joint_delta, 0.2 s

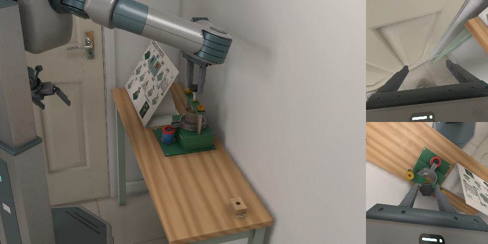R joints 56 68 -72 114 73 -82 59, 489 -408 251, 0 0 -100, 23 97 0, 55. L joints -31 28 -23 114 -18 -48 -101, 317 284 -12, 58 6 -81, 47 -84 27, 128. Torso joints 930. Base. Camera -865 -1281 1059, 71 48 -52, 59 -81 5

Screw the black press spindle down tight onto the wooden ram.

R512502484498504505144500 B500500500
